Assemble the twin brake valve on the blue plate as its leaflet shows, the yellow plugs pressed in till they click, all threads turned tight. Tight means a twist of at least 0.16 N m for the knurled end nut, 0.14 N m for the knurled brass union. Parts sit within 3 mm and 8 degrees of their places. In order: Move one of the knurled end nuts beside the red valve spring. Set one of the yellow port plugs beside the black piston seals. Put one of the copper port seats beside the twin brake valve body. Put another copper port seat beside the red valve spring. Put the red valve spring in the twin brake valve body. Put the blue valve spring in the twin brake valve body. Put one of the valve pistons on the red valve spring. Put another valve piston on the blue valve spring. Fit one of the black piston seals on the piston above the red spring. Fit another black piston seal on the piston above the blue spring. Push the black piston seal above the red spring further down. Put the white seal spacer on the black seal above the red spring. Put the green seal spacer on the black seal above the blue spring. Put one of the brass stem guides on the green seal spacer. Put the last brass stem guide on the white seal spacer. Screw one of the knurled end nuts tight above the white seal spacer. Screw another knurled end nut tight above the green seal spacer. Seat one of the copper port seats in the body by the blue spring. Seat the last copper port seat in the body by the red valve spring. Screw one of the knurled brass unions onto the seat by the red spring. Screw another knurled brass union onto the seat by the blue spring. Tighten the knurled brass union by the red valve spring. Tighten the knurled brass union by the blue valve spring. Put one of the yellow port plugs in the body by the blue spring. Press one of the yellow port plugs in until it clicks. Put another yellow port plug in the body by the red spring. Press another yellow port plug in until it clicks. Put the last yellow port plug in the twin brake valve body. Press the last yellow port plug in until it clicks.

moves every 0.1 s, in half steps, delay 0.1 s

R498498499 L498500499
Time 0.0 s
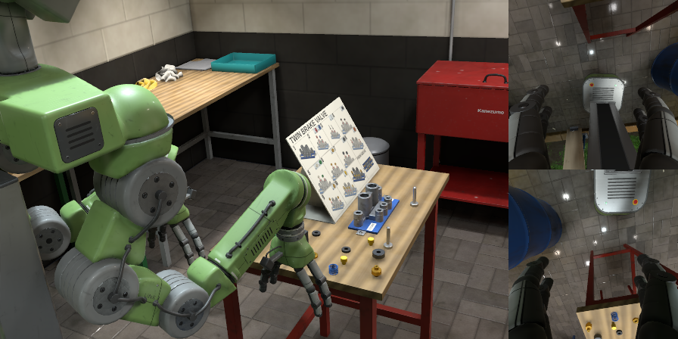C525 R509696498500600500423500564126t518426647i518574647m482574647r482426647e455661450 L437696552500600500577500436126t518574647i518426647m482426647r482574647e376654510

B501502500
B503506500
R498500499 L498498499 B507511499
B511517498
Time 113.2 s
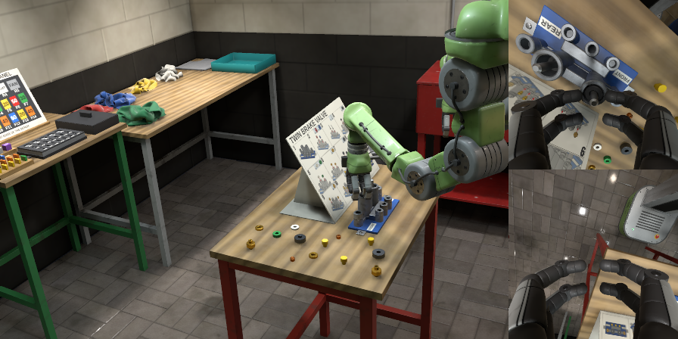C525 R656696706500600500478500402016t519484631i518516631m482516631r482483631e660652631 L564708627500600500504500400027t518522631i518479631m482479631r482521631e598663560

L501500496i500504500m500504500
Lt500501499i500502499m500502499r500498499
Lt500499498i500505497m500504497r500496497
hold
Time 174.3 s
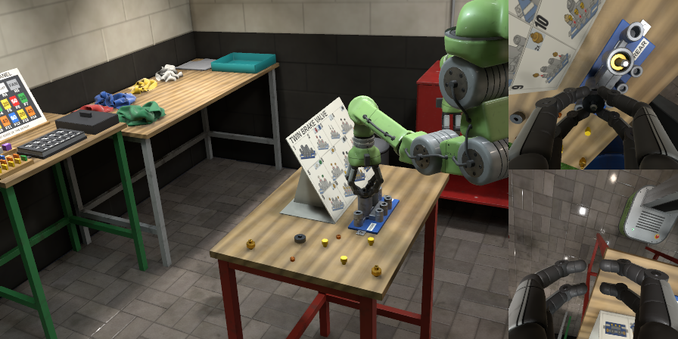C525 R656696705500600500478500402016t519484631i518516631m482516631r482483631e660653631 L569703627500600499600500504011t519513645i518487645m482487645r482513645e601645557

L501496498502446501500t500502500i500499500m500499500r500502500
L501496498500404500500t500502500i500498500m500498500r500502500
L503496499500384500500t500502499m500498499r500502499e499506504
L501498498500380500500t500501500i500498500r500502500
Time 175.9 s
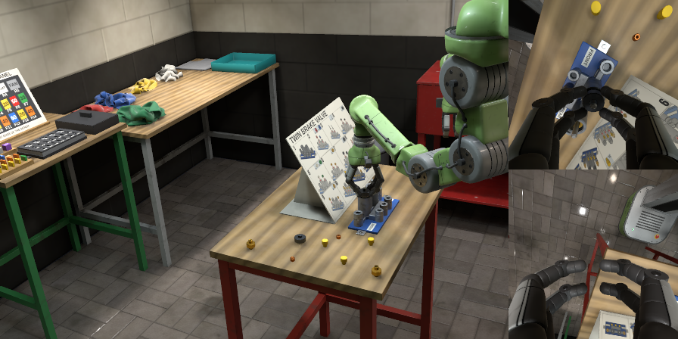C525 R656696705500600500478500402016t519484631i518516631m482516631r482483631e660653631 L569703628500600500400500493020t519518646i518482646m482483645r482518646e600658559

L501498498500380500500r500502501
L501498498500382500500t500501500i500498500
L501498496500382500500t500501500
L501500496500380500500t500498500i500503500m500501501r500497500
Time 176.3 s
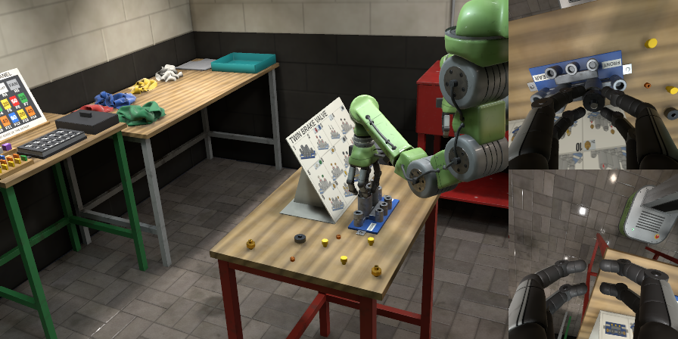C525 R656696705500600500478500402016t519484631i518516631m482516631r482483631e660653631 L569703628500600500442500418024t518520646i518480646m482481646r482520647e599662560

L501500498500380500500t500496500i500504500m500504501r500495500
L499498497500390500500t500496500i500504500r500495500
L499498497500434500500t500499500m500502499r500497499
L501500496500488500500t500496499i500507498m500507497r500493497
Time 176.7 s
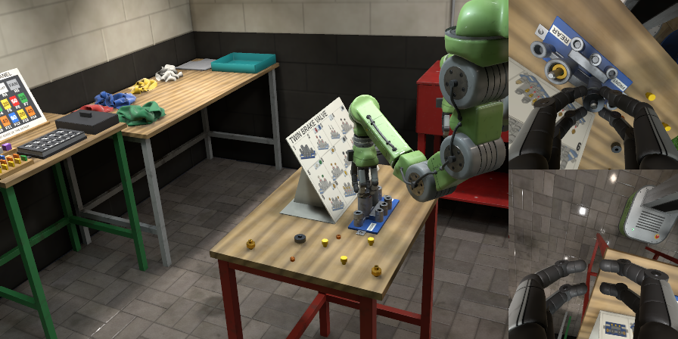C525 R656696705500600500478500402016t519484631i518516631m482516631r482483631e660653631 L569703627500600500520500402017t518516646i518484646m482484647r482516647e599665561

L503500497500550500500t500491497i500513495m500512495r500487495
L501498498500596500500t500490496i500513494m500513495r500487494
L501498498500616500500i500513494m500512495r500486494
L501498498500620500500t500492496i500514494m500513495r500485494
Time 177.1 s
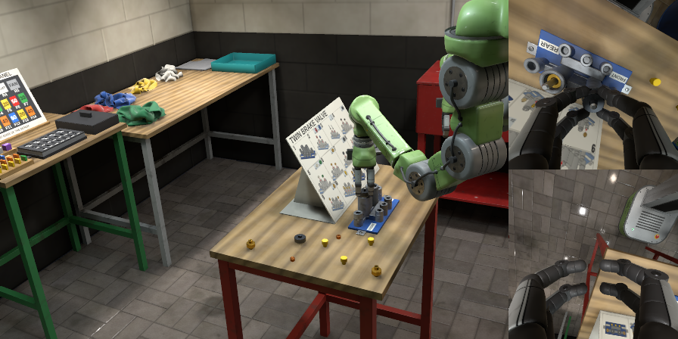C525 R656696705500600500478500402016t519484631i518516631m482516631r482483631e660653631 L569703627500600499477499403011t519513645i518487645m482488645r482513645e599664561

L501498496500622500500m500512495r500487494
L501496496500622500500m500511495
L501496496500620500500
L501498496500620500500
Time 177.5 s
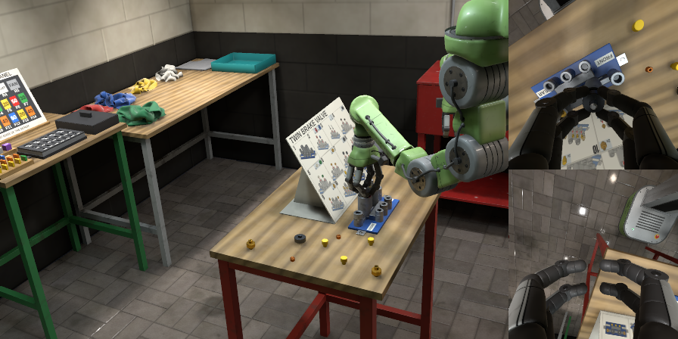C525 R656696706500600500478500402016t519484631i518516631m482516631r482483631e660653631 L569703628500600499409500458011t519513645i518487645m482489645r482512645e599661560

L501496498500620500500
L499496497500620500500
L499496497500620500500
L499496497500620500500
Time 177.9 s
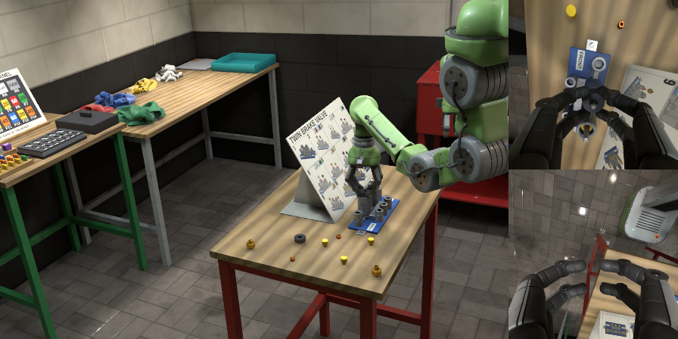C525 R656696705500600500478500402016t519484631i518516631m482516631r482483631e660653631 L569703627500600499410500544011t519513645i518487645m482489645r482512645e600658559

L499496497502620501500
L499496497503620499500i500515493r500488495
L499496497500620500500
L499496497500620500500
